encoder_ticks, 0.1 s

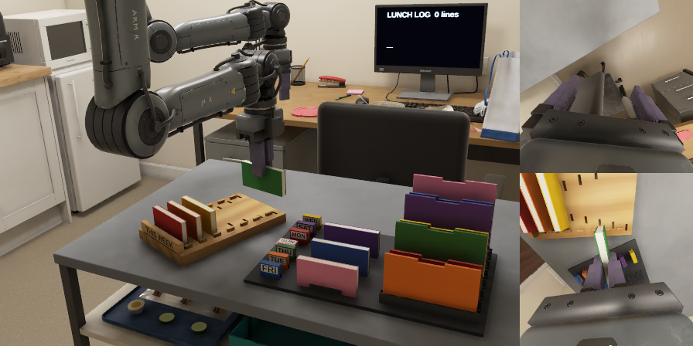R joints -8 5 -33 106 -5 -97 105, 321 -56 995, 0 -1 -100, 92 40 0, 13. L joints 23 4 11 75 0 -99 -11, 555 350 1048, 0 0 -100, 0 100 0, 94. Torso joints 689. Base. Camera -128 -1056 1410, 38 85 -36, 91 -42 -4
1960,2103,1676,3253,1988,945,3240,13,2310,2099,2168,2904,2046,925,1920,94,689,0,0,2048

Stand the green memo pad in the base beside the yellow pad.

1954,2138,1571,3279,2028,945,3348,9,2310,2099,2168,2904,2046,926,1920,94,689,0,0,2048
